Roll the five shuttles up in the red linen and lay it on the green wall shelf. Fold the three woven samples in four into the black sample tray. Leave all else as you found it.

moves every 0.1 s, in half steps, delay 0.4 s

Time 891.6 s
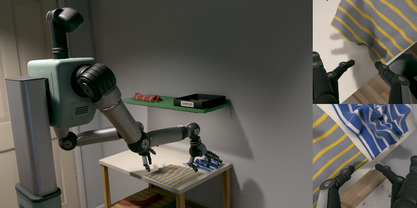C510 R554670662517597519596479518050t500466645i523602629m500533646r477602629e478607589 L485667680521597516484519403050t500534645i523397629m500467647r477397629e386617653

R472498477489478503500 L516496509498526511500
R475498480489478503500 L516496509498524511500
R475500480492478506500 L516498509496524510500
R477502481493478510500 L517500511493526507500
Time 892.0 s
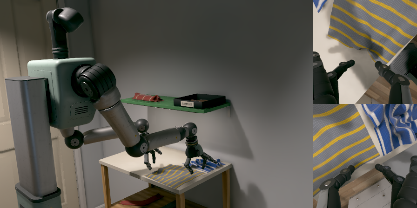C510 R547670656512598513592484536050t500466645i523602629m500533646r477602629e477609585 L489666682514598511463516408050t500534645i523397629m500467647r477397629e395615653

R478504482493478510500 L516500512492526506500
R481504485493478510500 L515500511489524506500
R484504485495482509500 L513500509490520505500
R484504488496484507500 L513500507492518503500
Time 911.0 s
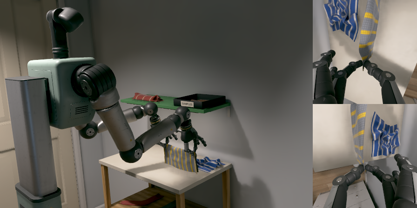C510 R544645657520595526569468565000t500490645i523577645m500507647r477577645e471612581 L508644698527595518431532435000t500506646i523423645m500489648r477422645e409606663

R491520495 L491522495
R487522491501500499500 L487522491501500499500
R485522486 L485520486
R481522482501500499500 L481520482501500499500
R479520481501500499500 L479520481503500497500
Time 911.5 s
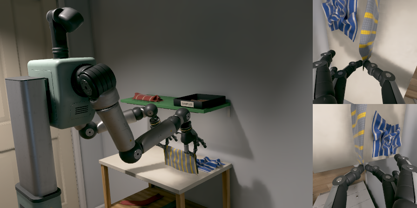C510 R544649657520595526569468565000t500490645i523577645m500507647r477577645e470613579 L507648698527595518431532435000t500506646i523423645m500489648r477422645e407607663

R478520482 L479520481
R480520484501500499500 L479520481
R481522482 L480522484
R481520482501500499500 L481522482
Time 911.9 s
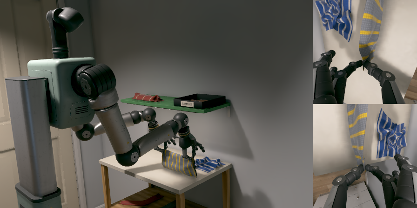C510 R541654654521594527568467565000t500490645i523577645m500507647r477577645e466616575 L504653695528594519431533435000t500506646i523423645m500489648r477422645e401610663

R481520482 L481520482501500499500
R481520482 L478520482e478504509
R481520482503500500500 L480520484
R478520482 L481520482500500497500
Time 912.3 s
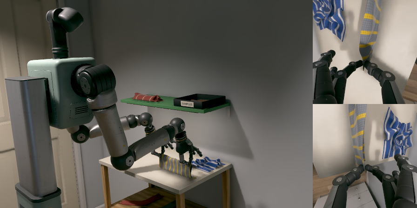C510 R537659650522594527568466565000t500490645i523577645m500507647r477577645e461617570 L500658691528594520432534436000t500506646i523423645m500489648r477422645e396612662

R480518484501500499500 L479518481
R479520481 L479518481501500499500
R479520481501500499500 L479518481
R479518481 L479520481
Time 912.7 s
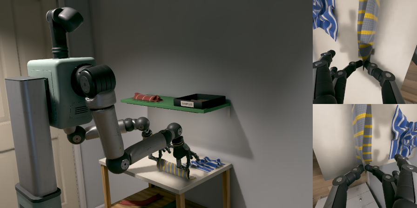C510 R533663646522593529568464564000t500490645i523577645m500508647r477577645e456619566 L496662687529593521432535436000t500506646i523423645m500489648r477422645e391614663

R479518481501500499500 L479518481501500499500
R479516481 L479516481
R480514484 L480514484
R483510486 L484510485
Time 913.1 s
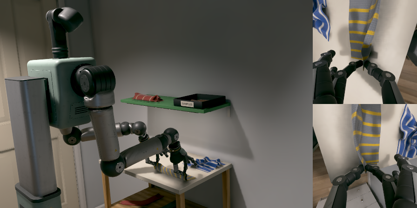C510 R528668642523593529568463564000t500490645i523577645m500508647r477577645e452620561 L492667683530593521432536436000t500506646i523423645m500489648r477422645e385615664

R488506489 L488506489
R491504492 L491504492
R496502496
hold
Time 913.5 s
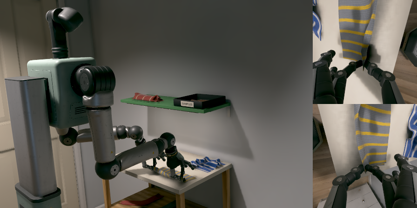C510 R524671638523593529567463564000t500490645i523577645m500508647r477577645e448620557 L488670680530593522432537436000t500506646i523423645m500489648r477422645e381615665

L499498499
hold
Rt500522488i500501500m500469481r500501500 Lt500478487m500533480
Rt500514492i500507497m500478487r500507497 Lt500486491i500494498m500524486r500494497
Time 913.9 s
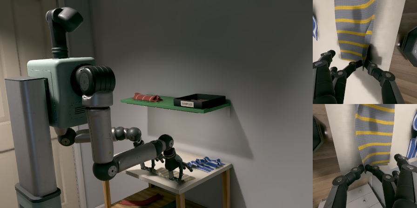C510 R523673637523593529567463564000t500490645i523577645m500508647r477577645e447620556 L486671678530593522432537436000t500506646i523423645m500489648r477422645e380615665

R497498497t500500497i500517491m500497496r500514492 Lt500503497i500482491m500506495r500483491
Rt500489500i500518488m500511500r500520487 L499498499t500514500i500483490m500493499r500480488
R499498499t500487500i500517488m500514500r500517488 Lt500516500i500486490m500490500r500485490
Rt500488501i500511491r500512490 Lt500515501m500489502r500490492
Rt500494500m500506501r500506495 Lt500507500i500494495m500494501
Rt500498500 Lt500502500m500498500
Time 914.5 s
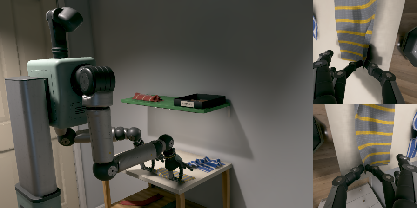C510 R523673637523593529567463564000t500490644i523589640m500508645r477587641e447620555 L486671678530593522432537436001t500508644i523410639m500490646r477411640e379615665

Lr500498498
hold
R497496497 L497498497
R496496493 L493496496
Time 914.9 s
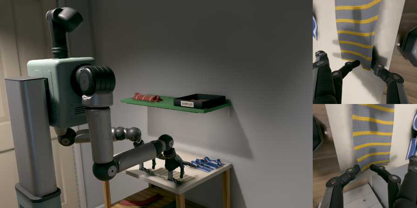C510 R523672637523593529567463564025t500478645i523602630m500520646r477602630e447620555 L486671678530593522432537436025t500522645i523405635m500480647r477399630e379615665

R492498488 L487496493
R491498483 L481498494
R492498479 L477498495
R501496476 L476496502
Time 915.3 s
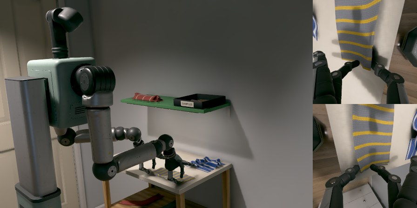C510 R523672636523593529567463564025t500478645i523602629m500521647r477602629e447620555 L486671678530593522432537436025t500522645i523403634m500480646r477397629e379616665

R506496476 L473496508
R510494474 L475494512
R512490476 L477490516
R512488481 L481488515
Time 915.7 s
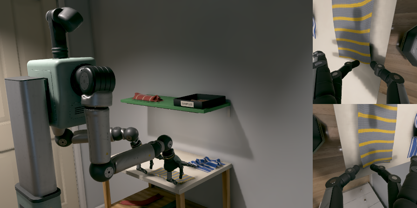C510 R522672632524593529567463564025t500478645i523602629m500521647r477602629e444620553 L482671677531593522432537436025t500522645i523403634m500480646r477397629e375616664

R512484487 L486486512
R512478490 L490480510
R511474494 L495476509
R508474497 L497474509
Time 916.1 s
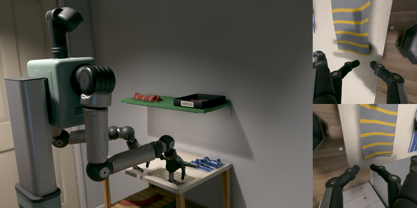C510 R524670627523593529567463564025t500478645i523602629m500521647r477602629e441620555 L477669681531593522432537436025t500522645i523403634m500480646r477397629e370617663

R507476498 L502474507
R504480498 L500480506
R503486500 L500486503
hold
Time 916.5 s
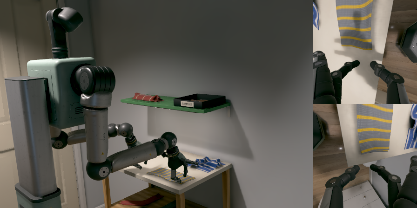C510 R527665626523593529567463564025t500478645i523602629m500521647r477602629e441620557 L476664683531593522432537437025t500522645i523403634m500480646r477397629e370618660

hold
hold
hold
R497496503501506501500t500498500m500502500 L497498500499498499500
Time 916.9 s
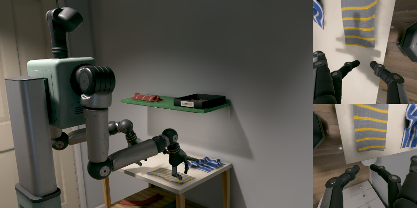C510 R528663626523593529567463564025t500478645i523602629m500521647r477602629e442620559 L476661684530593522432537436025t500522645i523403634m500480646r477397629e372618658

R496494510500512503500t500495500m500505500 L496498504499494499500
R495492514500516506500t500492500m500508500 L495496509499490499500
R495494517500520508500t500489500m500510500 L495496512499488499500
R492494520499524510500t500490500m500509500 L492496512497488497500
R492492523499526510500 L489496515496486496500
R492492523499528510500 L491496513496484496500
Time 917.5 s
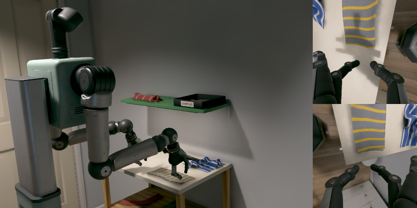C510 R528662628524593528572464560030t500475645i523602629m500523647r477602629e444620557 L475661685530593522435537434025t500522645i523403634m500480646r477397629e371618657

R492492523499528510500 L491496513497484497500
R492494523499528510500 L492494514497486497500
R492494523499526510500 L492494514497486497500
R490496523500526511500 L491496513497486497500
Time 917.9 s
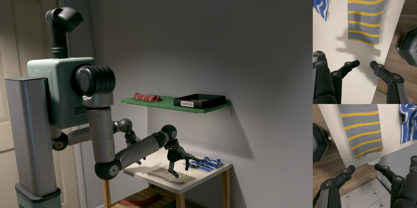C510 R526661633522595523584470545050t500466645i523602629m500533647r477602629e452620557 L474661688530593522443536427025t500522645i523403634m500480646r477397629e370618656

R490496523502528510500 L492496514497484497500
R491496524500528508500 L492494514497484497500
R490496523499526510500 L492494514497486497500
R490496523500526511500 L491496513497486497500
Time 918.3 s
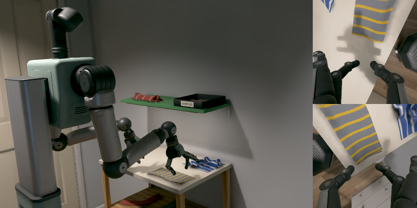C510 R525660638519597518594477527051t500465645i523602629m500533647r477602629e459619560 L472660691529593523452535420025t500522645i523403634m500480646r477397629e370619655

R490498523499526510500 L491496513497484497500
R490498523499528507500 L491496513497484497500
R490498523499528507500 L492496514496486496500
R490500523499528507500 L492494514496486496500
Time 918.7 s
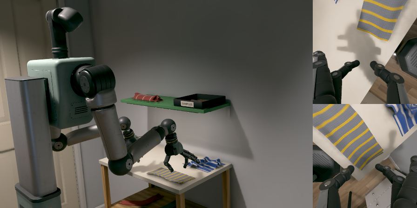C510 R523659643515598515599484506051t500465645i523602629m500533647r477602629e463618565 L471659695529593524462534414025t500522645i523403634m500480646r477397629e370619654

R488502524499528507500 L491496513497486497500
R488502524497528509500 L492496512499486499500
R487504523497528509500 L493496510499488499500
R487504523497528506500 L496496507499492499500
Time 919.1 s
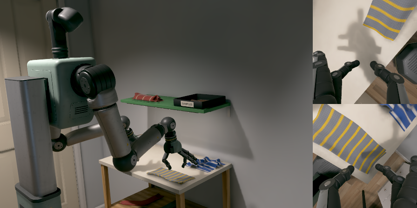C510 R521660649511599511598491485051t500465645i523602629m500533647r477602629e467616570 L469659698528593525473532409025t500522645i523403634m500480646r477397629e370619653

R487506523497528506500 L496498504499496499500
R487508523499528507500
R487510523499528507500
R487512520499526507500
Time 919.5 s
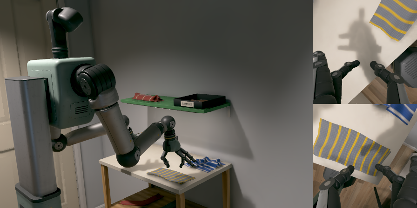C510 R518661654507600507593496464051t500465645i523602629m500533647r477602629e470614576 L468658701527593526483531406025t500522645i523403634m500480646r477397629e370619653

R487512520499526507500
R489518517497524506500
R491520516499518504500
R492520509499512501500
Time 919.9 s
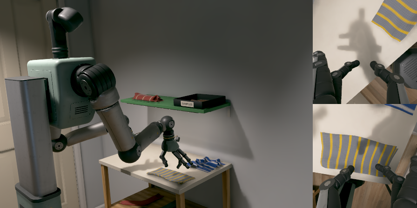C510 R515663660503600504583499445051t500465645i523602629m500533647r477602629e470612583 L467658701527593525484530406025t500522645i523403634m500480646r477397629e370619653

R493518504499506501500
hold
R499502499
R499498499
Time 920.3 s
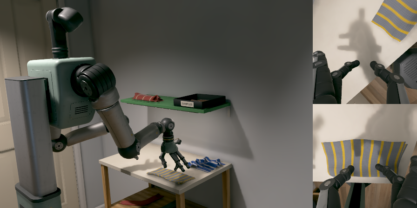C510 R513668664499600502573502432051t500465645i523602629m500533647r477602629e468610589 L467658701527593525484530406025t500522645i523403634m500480646r477397629e370619653

R499498499
hold
hold
L500498497
R501498499
